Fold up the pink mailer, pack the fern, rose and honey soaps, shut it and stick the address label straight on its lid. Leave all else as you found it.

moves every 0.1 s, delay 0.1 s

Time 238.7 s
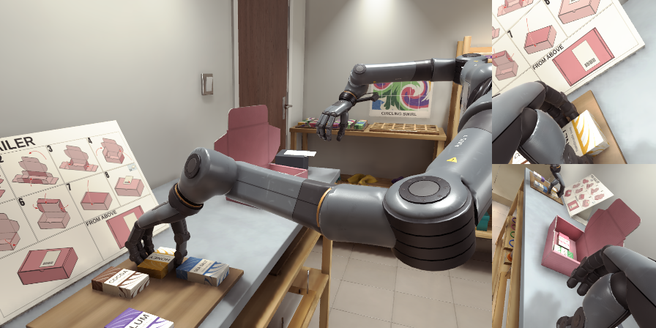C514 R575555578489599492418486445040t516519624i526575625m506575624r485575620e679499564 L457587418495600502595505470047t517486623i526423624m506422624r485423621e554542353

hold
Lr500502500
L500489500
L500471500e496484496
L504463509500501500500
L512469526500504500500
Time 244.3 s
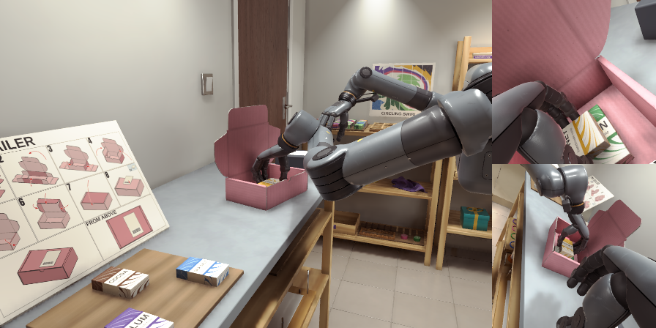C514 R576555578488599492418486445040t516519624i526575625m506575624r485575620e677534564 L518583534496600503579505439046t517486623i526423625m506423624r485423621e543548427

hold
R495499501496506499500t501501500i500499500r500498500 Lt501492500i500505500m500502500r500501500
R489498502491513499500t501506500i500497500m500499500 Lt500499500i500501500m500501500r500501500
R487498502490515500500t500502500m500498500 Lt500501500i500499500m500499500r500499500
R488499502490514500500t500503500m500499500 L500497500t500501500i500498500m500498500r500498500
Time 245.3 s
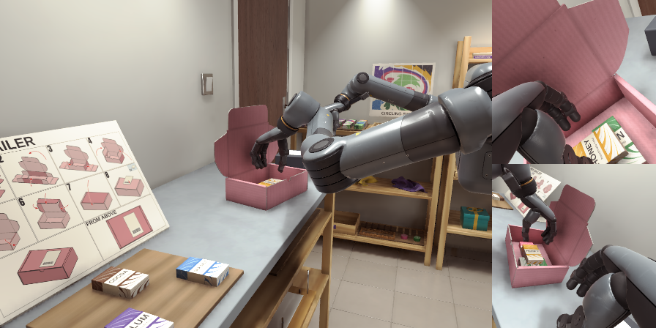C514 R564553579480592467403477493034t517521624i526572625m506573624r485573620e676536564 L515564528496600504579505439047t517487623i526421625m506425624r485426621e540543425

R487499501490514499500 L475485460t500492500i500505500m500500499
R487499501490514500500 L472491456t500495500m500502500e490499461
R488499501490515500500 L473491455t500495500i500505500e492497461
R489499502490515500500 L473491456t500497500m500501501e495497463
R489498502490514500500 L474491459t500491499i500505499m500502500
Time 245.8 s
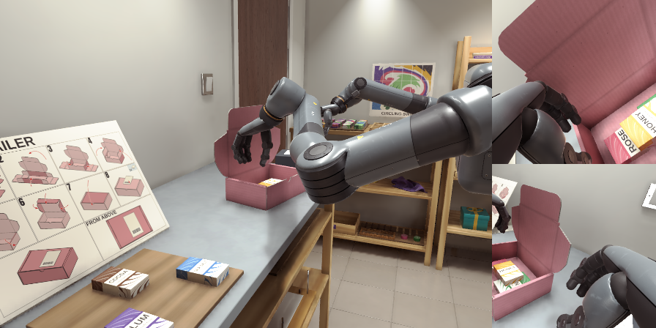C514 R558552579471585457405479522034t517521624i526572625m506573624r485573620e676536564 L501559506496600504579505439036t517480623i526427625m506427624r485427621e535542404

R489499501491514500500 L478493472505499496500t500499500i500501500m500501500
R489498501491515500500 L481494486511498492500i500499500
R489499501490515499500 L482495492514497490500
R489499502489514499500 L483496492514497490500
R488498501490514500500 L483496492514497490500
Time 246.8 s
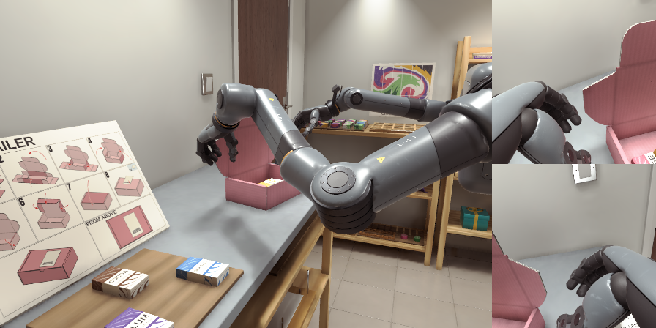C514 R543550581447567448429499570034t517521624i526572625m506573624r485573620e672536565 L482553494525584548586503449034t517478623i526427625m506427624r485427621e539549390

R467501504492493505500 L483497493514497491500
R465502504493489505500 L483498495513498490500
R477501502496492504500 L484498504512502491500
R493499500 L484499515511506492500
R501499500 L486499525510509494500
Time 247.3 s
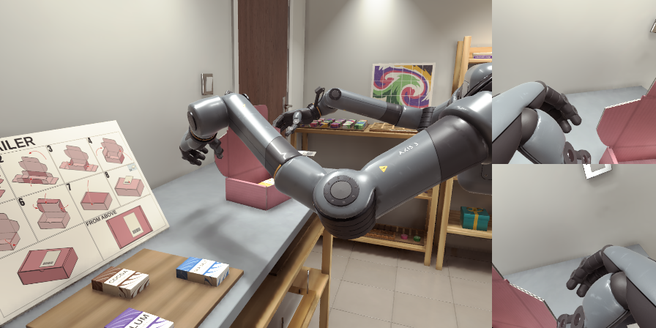C514 R530550582450557435421500561034t517521624i526572625m506573624r485573620e656542566 L473552496540565565585499448034t517479623i526427625m506427624r485427621e539550395

L488499530508511495500
L493500521504508497500
L497501507
hold
hold
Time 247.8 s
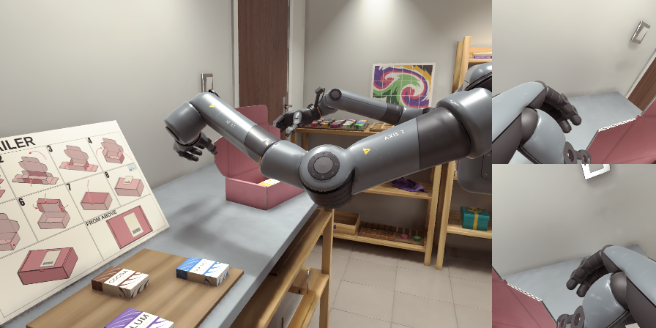C514 R530550582450557435421500561034t517521624i526572625m506573624r485573620e657542566 L470551505551557564579499439034t517479623i526427625m506427624r485427621e536544407

hold
hold
R500501501 L500501501
L500501501
R500500500
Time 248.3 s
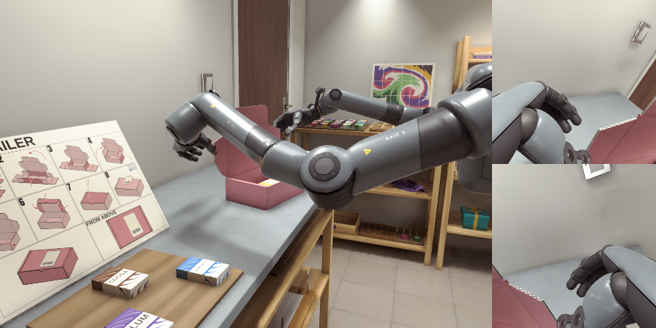C514 R530550582450557435421500561034t517521624i526572625m506573624r485573620e656542566 L470552505550558564579499439034t517479623i526427625m506427624r485427621e536544407

hold
hold
R505500496500507500500 L501500499500499500500
R509500491500513500500t500502500i500498500m500498500r500498500 L503499499500498500500t500498500i500503500m500502500r500503500
R505499486500511500500t500504500m500499500r500497500 L507498503t500497500i500502500m500501500
R496498484500507500500t500502500i500498500m500498500r500499501e504499500 L511499509501499500500t500499500m500502500
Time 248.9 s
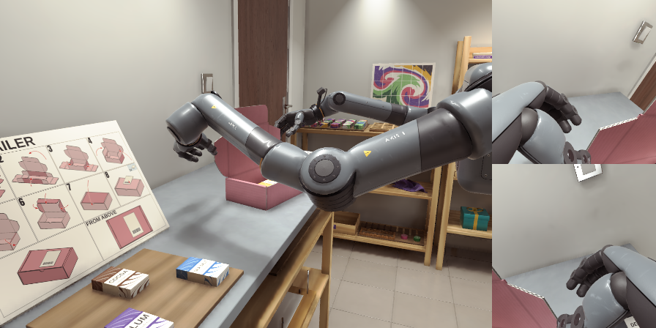C514 R532551580443557442429500570033t517522624i526571625m506572624r485572620e663541565 L471551505549558565580499440032t517478623i526429625m506428624r485428621e537546405

R487500483t500504500i500495500m500495500r500496501 L512502516500499500500t500496500i500505500m500505500r500505500
R482501483t500504500r500496500 L512501519t500496500
R488500490t500502500i500498500m500499500r500496500 L508499513i500502500m500501500
R497500497t500509498i500495499m500498499 Lt501490498i500505499m500502499r500501500
Rt500501500i500499500m500499500r500499500 Lt500500499i500501500m500501500
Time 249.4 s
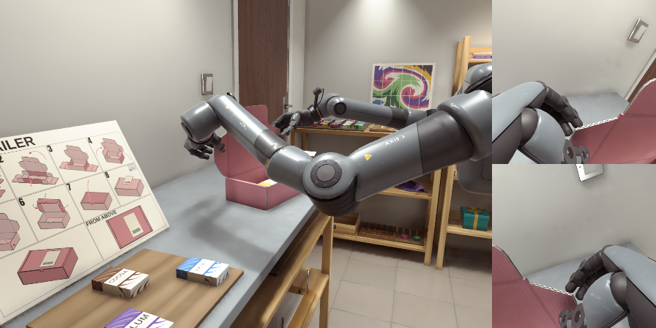C514 R526550573440557444432501573023t517527623i525566625m506568624r486567621e659543565 L476552512548558566581499441023t517473623i525433625m506432624r486434621e538548407

Rt500504499i500497499m500498500r501494500 Lt500496499i500504499m500502500r500505500
R500500500t500498501i500499501r500497500 L500500500t499503501i500500501r500502500
Rt500502500i500496500m500496500r501494500 Lt500499501i500503500m500504500r500505500
Rm500496500r501494500 Lt500499501i500503500m500504500r500505500
Rt500503501i499494500m500496501 Lt500497500i500505500m500504500r500505500
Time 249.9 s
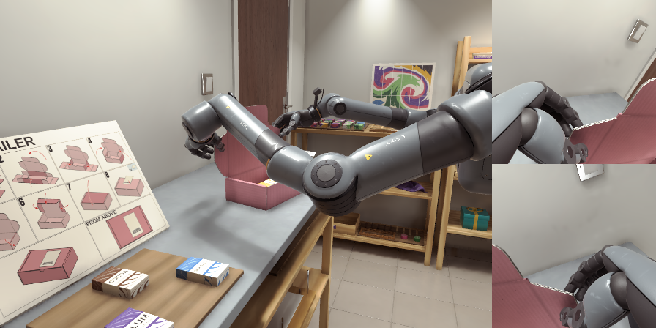C514 R526551573440557444432501573015t517531623i525562625m506564624r486561621e659543565 L476552512548558566581500441016t517470623i525437625m506436624r486438621e538548407

Rt500503500m500496500r501494500 Lt500496500i500504500m500505500r500505500
Rt500504500i500495500m500495500r501494500 Lt500496500i500504500r500505500
Rt500505500i499494500m500495500r500495500 Li500505500m500505500r500505500
Ri499494500m500495500 Lt500496500i500505500m500505500r500505500
Rt500504500m500495500 Lt500496500i500505500m500505500
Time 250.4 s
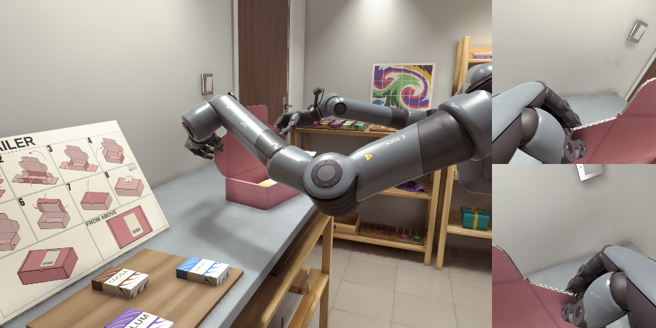C514 R526550573440557444432500573003t517536624i524554625m506557625r487553621e659543565 L476552512548558566581500441005t517465623i524444625m506443624r487446621e538548407

Rt500502500i500497499m500499500r500498500 Lt500496500i500499500m500505500
Rt501510497i499494497m500499499r500496500 Lt500499500i500502500m500501500r500502500
Rt502517494i499490496m500497498 Lt501492498i500506498m500502499r500503500
Rt502520492i499488495m500496497 Lt502485494i499510496m500504497
R500500500500501500500t502518493r500497498 L501501500500499500500t502481492i499511495m500505497
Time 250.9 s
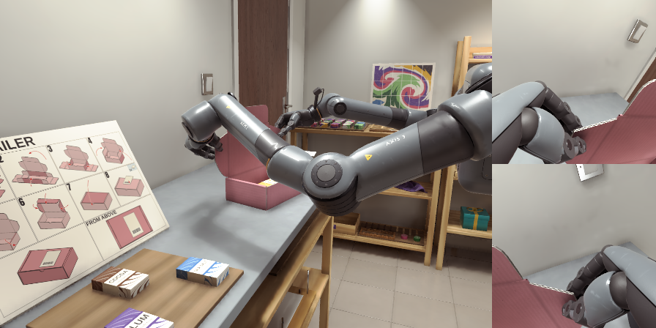C514 R526550573440557444432500573000t517538623i524552625m506554624r487549622e659543565 L476551512548558566581500441000t517462623i524447625m506446625r487451621e538548407

R502500499500504500500t502519493i499487495m500495498r500495498 L504501498500492500500m500505497
R503500497500507500500 L507500495500485500500t502482493i499512496m500506497r500504498
R504500495500509500500r500496498 L510500494500482500500
R504500494500510500500 L510500495500482500500
R504501493500513500500 L510500497501482500500
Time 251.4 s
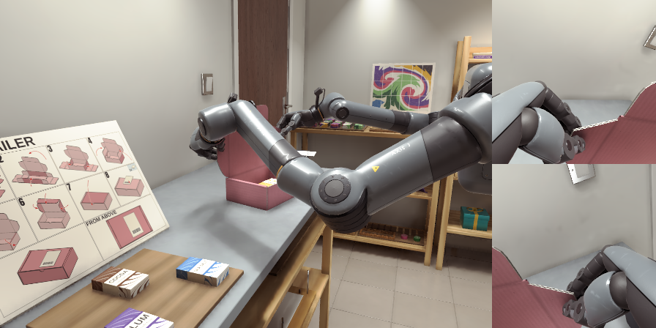C514 R527550572434557452441500581000t516538623i524552625m506553624r487549622e661548563 L479552510532558575592500460000t517461623i524448625m506446624r487450622e543556399

R504501491500516500500e498520489 L511500499501482499500
R504501489500518500500e495521488 L512500500500482499500
R503501489499518500500 L512500501500482500500
R501501488499518500500 L512500503501482500500
R500501488500518500500 L512500504501482499500e514513514
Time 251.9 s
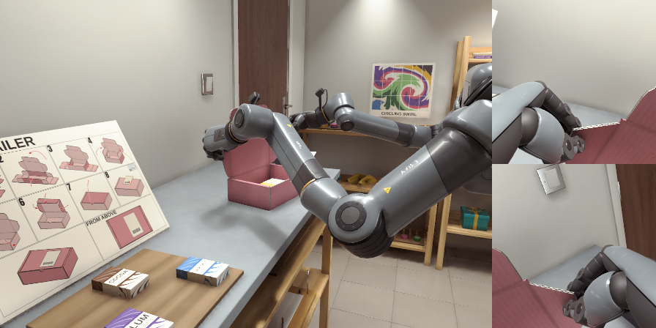C514 R529550569422557475470500595000t516539623i524552625m506554624r487549621e658559556 L483552509505558581600501494000t516461623i524448625m506446624r487450622e552567401

R500501487500518500500 L513500504500481499500e512510516
R499501487500518500500 L512500505500481500500
R498501487500518500500 L512500505501482500500
R497501487499517500500t504518493i499486494e472507490 L511500506501482499500
R496501487499517500500e471504491 L511500507500482499500
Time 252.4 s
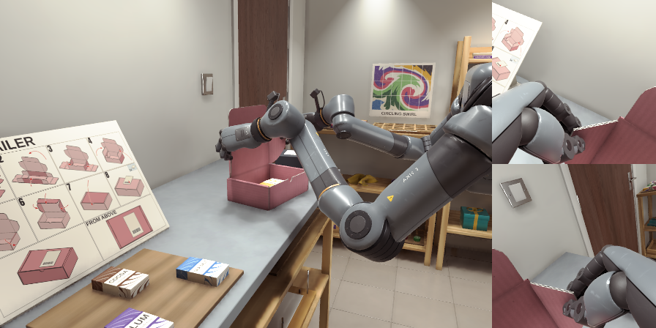C514 R530550564418557507509501600000t517539623i524553625m506553624r487549621e646565550 L488552509473558577594500533000t517461623i524447625m506446624r487451621e558571411

R496501488500516500500t502514495i499489496m500497499r500498499 L510500507500484500500t502486495i499508496m500505498r500503499e501497518
R496501488t500505499i500496499m500499500r500499500 L510500507t501495499i500503499m500501500r500501500e498497509
R496501489t499500500i500501500m500501500r500501500 L509500506t500501500i500499500m500499500r500499500e500499503
R496501490500498499500t499499500i500502500m500502500r500502500 L509500507500502500500t500501500m500498500r500498500e499498500
R496501490500497499500t500501499i500498499m500500499r500501500 L508501507500503500500t499500500i500502500m500500499r500499500e496497498
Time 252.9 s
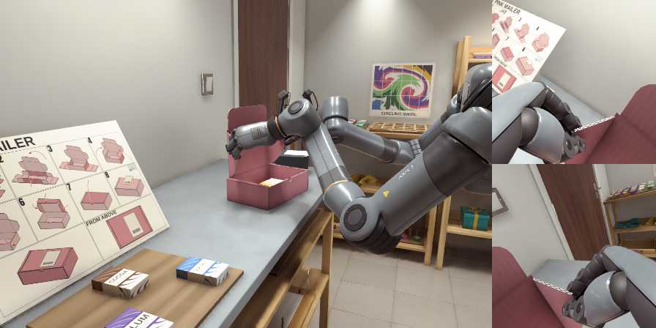C514 R529550559420556519524501597001t517537624i524555626m506554624r487548621e637566547 L492551512462558573589500546001t517462623i524444626m506445625r487451621e558570415

R496501490500497499500t500500499i500497499m500500499r500501500 L508501506t500500499i500502500m500499500r500499500e497499499
R495501490500496500500t500498500i500498499m500502500r500503500 L508501506500503499500t500502500i500501499m500498500r500497500
R495501490500494501500t500492500i501508499m500508501r499510500 L507501507501505500500t500508499i501492498m500492500r499490500
R495501491500493501500t500497500i501506499m500504501r499507500 L507501507501507500500t500503500i501495499m500498500r499492500
R495501492500492501500t500493500i501507497m500507501r499510500 L507501507501508500500t500507500i501491498m500494500r499490500
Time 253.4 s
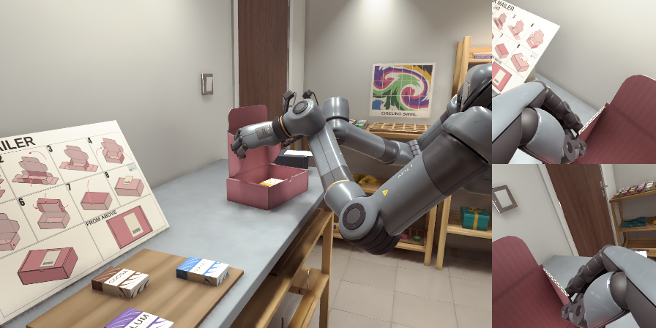C514 R527550555418556514517501599012t517532624i525563626m506559624r487555621e637567547 L496552515467557575592500540012t517468623i525438626m506441624r487444621e558571414

R496501493500491501500t500491500i501509496m500510500r499511500 L506501506501509501500t500509500i501491496m500490500r499489500
R497501494500492501500t500491500i501509496m500511500r499509500 L504501505501508501500t500510500i501490495m500488500
R498500495500492501500r499509500 L503500503501507500500t500506500i501494497r499491500
R501500501500492500500i500501499 L500499499501508500500i500499499
R505500506500491499500i500496500 L496499494499510500500i500505499r500497500
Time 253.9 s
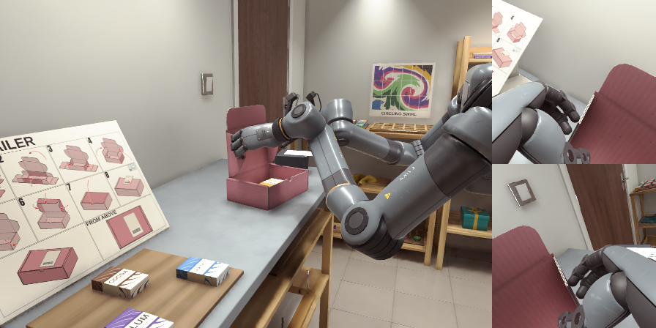C514 R526551551416554501502501600035t517523624i526578622m506571625r485569621e642567548 L499552517478555580596500526036t517478623i527422621m506429624r485430621e558571410

R510499513500487497500i499494500e527489514 L490498487497513500500i499507500
R514498518500484496500i499493501e535483518 L486498482496516500500i499508500
R515497520501482496500i499494501 L485498480496518500500i499507501
R514497520501482496500i500496502 L485497481496518499500i499505501
R510495520501483497500i500498502 L484495485496518500500i500501503e481479476
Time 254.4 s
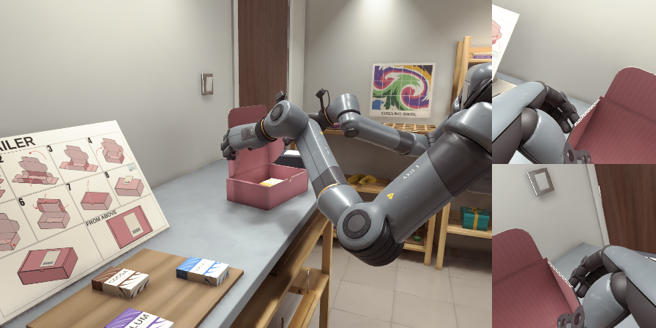C514 R533550560424560476470500596033t517522624i526571623m506572625r485571621e659558556 L493551508504561579600500495032t517478623i526431622m506428624r485428621e551566396

R506494519501483497500i500500501 L484494489496518501500i500498502
R504494519502482496500i500501500 L483494491496517500500
R502494519502482496500 L483494493496518500500
R495495519502483497500i500501500 L482496501496518501500
R487498518502483497500 L480499509496518502500
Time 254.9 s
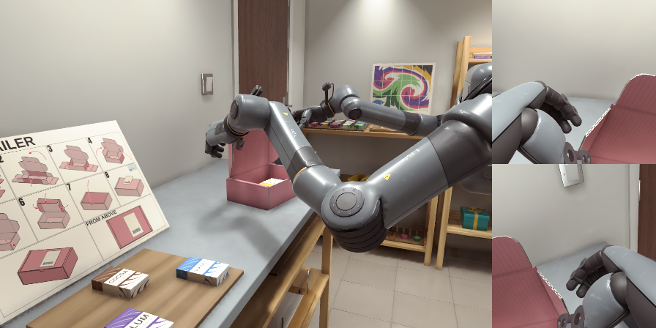C514 R535547568438565456443500582033t517522624i526571624m506572625r485571621e665543564 L485548504527566571594500465033t517478623i526429624m506428624r485428621e540552392

R481500517502483497500 L478500514496518502500
R481500516502483497500 L480500514497516501500
R488500509502489499500 L489500509499510501500
R497499501501497500500
hold
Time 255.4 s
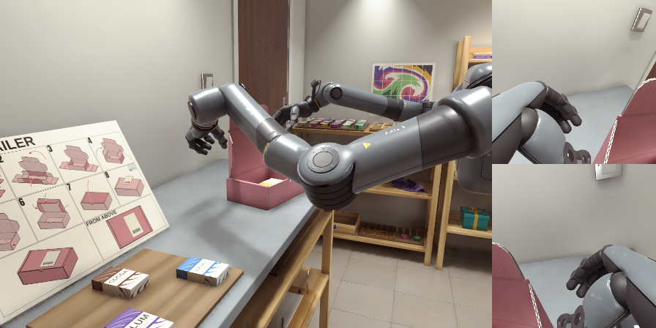C514 R527547575454569444423501564033t517522624i526571624m506572625r485571621e655537567 L476548510542569558581500441033t517478623i526429624m506428624r485428621e535542403

L501498498
hold
hold
hold
R500500500 L500500500
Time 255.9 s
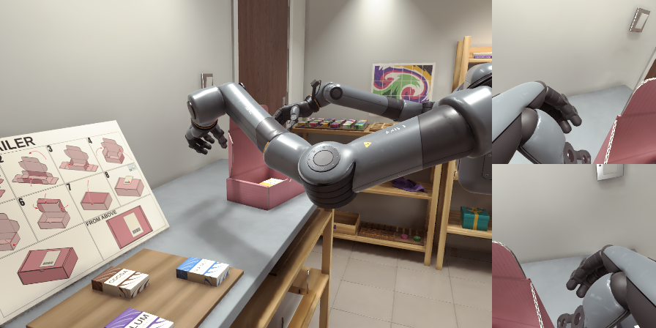C514 R527547574454569445423500564033t517522624i526571624m506572625r485571621e655537567 L476548509542569558581500442033t517478623i526429624m506428624r485428621e535542402

R500500499
hold
hold
hold
R490500488501495499500 L511500511498503501500
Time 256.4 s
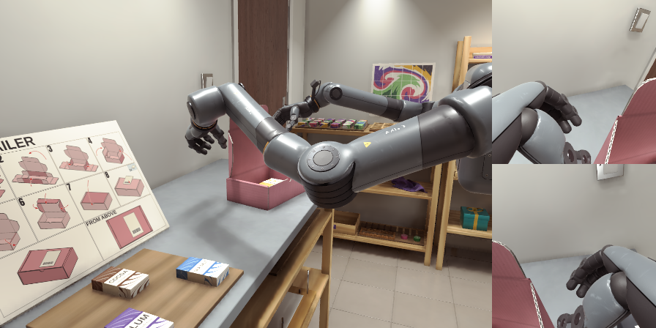C514 R527547574454569445423500564033t517522624i526571624m506572625r485571621e655537567 L476548509542569558581500442033t517478623i526429624m506428624r485428621e535542403

R481500477503491498500 L521500522497505502500
R482500476502494498500 L520500523
R488500480501498500500 L517501516500501501500
R499501480503499504500 L520501506502501504500
R510503479505500507500 L523503497505501507500
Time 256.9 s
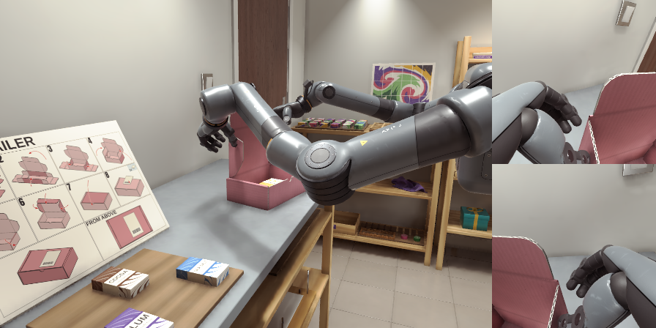C514 R520547564460572443418499557033t516521624i526571624m506572625r485571621e648539567 L485549518543572555578501438033t516478623i526429624m506428624r485428621e536544405

R520507479507500510500t502501500 L526507488508500510500
R525512478509500512500t502498500i500503500m500502500r500503500 L528511482509500511500t502503501i500497500m500498500r500498500
R526517479508500509500t502497500 L527516481506500510500
R525520481506500505500m500502500 L525520482503500508500t502503501r500498500
R523524483504499500500 L523524484499501505500
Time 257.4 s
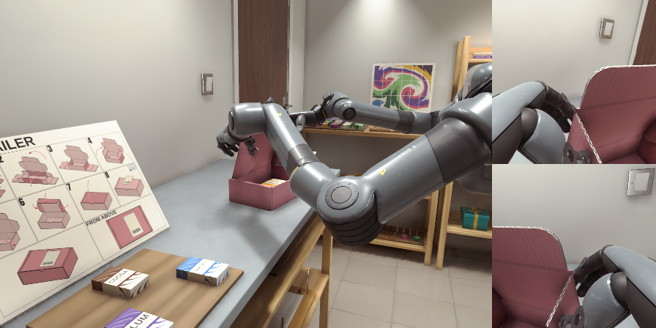C514 R531553553448572454420477556037t517520624i526575625m506573625r485574621e666547562 L499554510529572563576523439038t517480624i526425624m506426624r485427621e545558389

R520525485503498496500t501499500i500499500 L520526485495502502500
R518528487502498493500 L518529487492502499500i500500501
R515529489501498491500 L515529490491502497500m500502500e503500489
R509520493t501502500m500498499r500498500 L509519494t501498499i500501500m500503500
R503509499499499496500t502504500i500499500r500495500 L502508497497501498500t502500499i500498499m500501500r500497500
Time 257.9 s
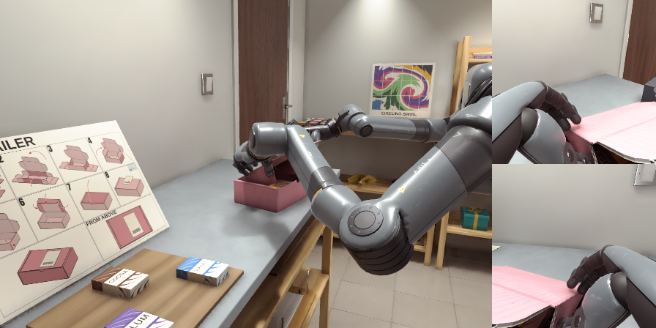C514 R541566547455578457417481552042t515517624i526574625m506578625r485574621e673548560 L508567503529578555574519435042t515483624i526425625m506423625r485426621e549561381

R505500507498500496500t502503500i500501500m500498500r500498500 L494499493497500497500t503501499i500497499m500499500r500496500
R510493516497500496500t502500500i500503500m500499500r500503500e508474509 L487492487497500496500
R512488520497500496500t501494500i501506500m500504500r499509500 L484488483497500496500t503504500i500496500m500496500r500496500
R512488519497500496500 L485488482497500497500t500503500m500497500
R507492512 L491492489498500498500t499502500
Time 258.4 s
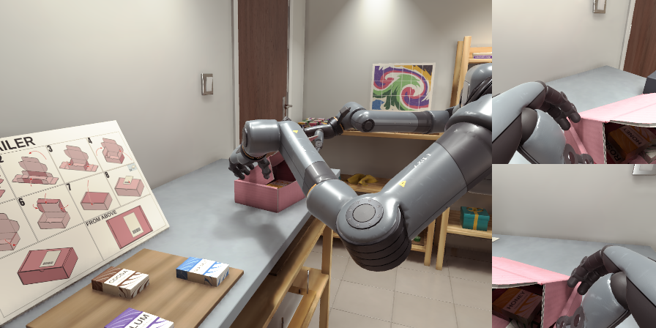C514 R546564553460579453415488552045t517516624i526578625m506579624r485577621e677536564 L504564496533579552574512434047t519485623i526422624m506421625r485421621e546555378

Rr500502500
hold
R500500500
hold
hold
R501499499 L501500499
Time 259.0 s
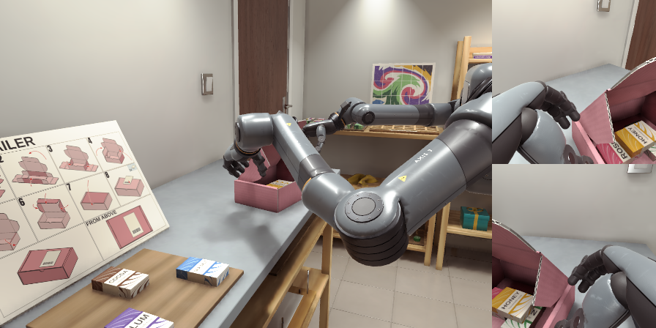C514 R547562555461579452415490552050t517514624i527580625m506580624r484580621e678535564 L502563495534579551574510434049t517486623i527420624m506420625r484420621e546555378

R501498499 L501499499
hold
hold
hold
R486499512504494497500t500496500i500505500m500504500r500504500 L500492501502505505500t499503500i500496500m500497500r500497500
R472498524507488493500t500497500i500503500m500502500r500503500 L500485503504510510500i500497500m500498500
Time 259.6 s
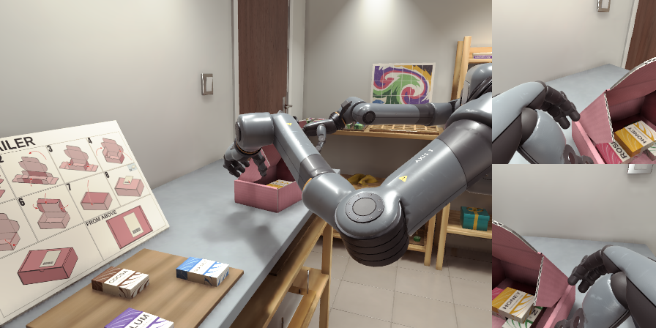C514 R546562556464581453413490549052t517513624i527581625m506581624r484581621e674533565 L503561495533580551572513432051t517487623i527420624m506419625r484419621e545554377

R466496529509486492500t500493500i501507500m500507500r499507500 L499483504505512512500t500506500i501494500m500494500r499494500
R467497527509486493500t500498500i500502500m500502500r500502500 L499483503505512512500t500502500i500499500m500498500r500498500
R471496521509485495500t500493500i501506500m500507500r499506500 L500482503505512512500t500506500i501494500m500493500r499494500
R475497514509485496500t500490500i501510500m500510500r499510500 L501482503505512512500t500502500i500499500m500498500r500499500
R480500506509485498500t500487500i501513500m500515500r499514500 L500482503504512512500t500507500i501494500m500494500r499494500
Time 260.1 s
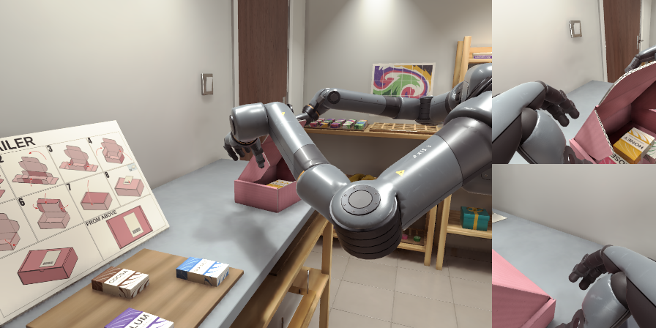C514 R531561569486590458403496524066t517506624i527588625m506588624r484588621e647533569 L502553496527582551551533421063t517493623i527413624m506413625r484413621e543551378

R483502499508484500500t500484498i501515499m500516500r499513500 L500483503504513512500t500502500i500499500m500499500r500499500
R485503496508483501500t500488498i501511499m500512500 L500483503505513512500t500506500i501494500m500494500r499494500
R485503496508483501500m500506500r499506500 L500482503505512512500t500501500i500498500m500498500r500498500
R486503496508483501500r500505500 L500482503505512512500t500506500i501493500m500494500r499493500
R486503496508483501500 L500483503505512512500t500502500i500498500m500499500r500498500
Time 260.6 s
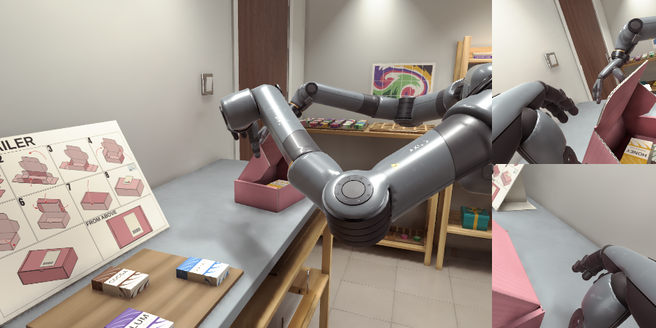C514 R521563569498596471401495488096t517487622i529604624m506607625r482606621e631533566 L502542498519582553519550416075t517499623i528407625m506407625r483407621e540548382

R486503497508484501500 L500483503504512512500t500507500i501494500m500494500r499494500
R485503495507484500500 L500483503504512513500t500502500i500499500m500498500r500499500
R483505487505483500500 L500483503505512513500t500507500i501494500m500493500r499494500
R481508479504482501500 L501483505505511511500t500502500i500498500m500497500r500498500
R480510473502482501500 L508481517507504506500t501506499i501495500m500493500r499493500
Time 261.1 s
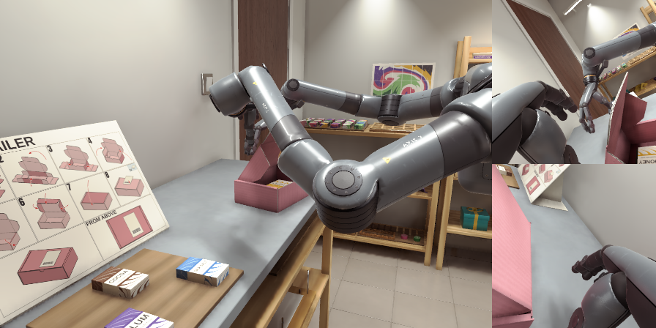C514 R512566563505598483410496456096t517487622i529604624m506607625r482607621e614531559 L502533501513581557487559420091t516507623i528400625m506400625r483400621e537545389

R479511469501482501500 L518481531508497501500t501506498i500496499m500493499r499494500
R480513467501482501500 L525485538508495500500i501495499m500494500r499494500
R482514467501483500500 L527491540508494499500t500503499m500497500
R487518467501486500500 L528497541507493499500
R492520469501489500500 L529503536506494500500
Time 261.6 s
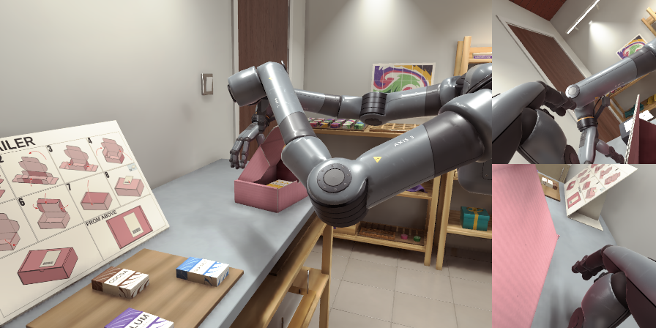C514 R502574545509599486430496429096t517487622i529604624m506607625r482607621e596528544 L514526521507572569493569428096t517513622i529395624m506393625r482393621e538549398

R500517479500494500500 L530512516504495500500
R505510490 L528521493502496500500
R505505497 L526525481501496500500
L526526480500496500500
L523528483
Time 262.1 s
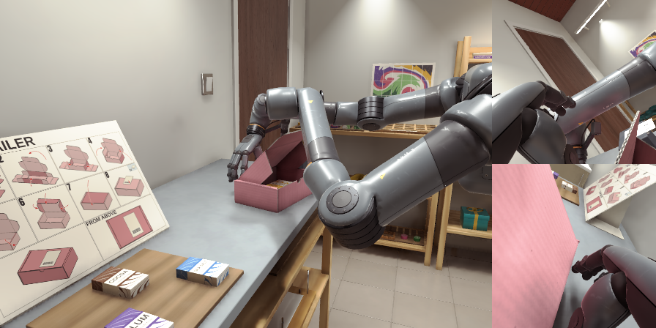C514 R503579540510599487433497425096t517487622i529604624m506607625r482607621e597532543 L528535521501570572499572430096t516512622i529394624m506393625r482393621e547561391

R500500500 L520531486500499500500t501501500
L517535488
L514536490
L509537493
L505537497t502503499
